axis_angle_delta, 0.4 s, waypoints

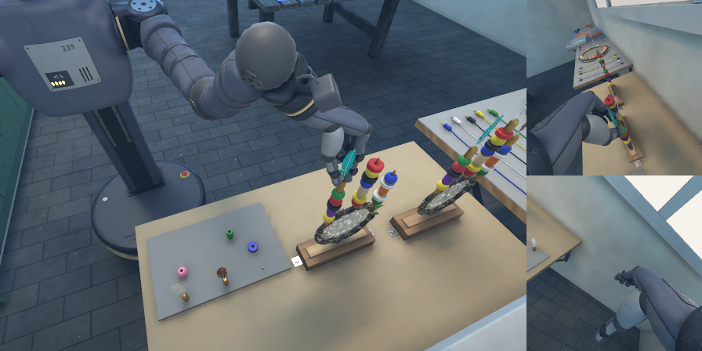R 540 -220 1035, 0 0 -100, 100 0 0, 96, tips 15 -12 123, 21 106 124, 4 106 125, -13 107 122, -28 104 102. L 709 416 1025, 35 0 -94, -3 -100 -1, 0, tips 15 -36 125, 16 -55 126, 7 -43 74, -10 -40 66, -21 -39 60. Base. Camera 907 179 1362, -57 27 -77, 41 91 2

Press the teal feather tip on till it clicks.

right position: 0.0 0.0 0.0; thumb: 0.0 0.0 0.0
left position: 0.0 0.0 -0.1; rotation: -0.38 0.91 -0.16 0.1; gripper: 0.0; thumb: 0.1 -0.9 -0.3; index: 0.2 1.1 -0.3; middle: 0.0 0.0 -0.4; ring: 0.0 0.0 -0.5; little: 0.1 0.0 -0.3
base: 0.0 0.0 0.0
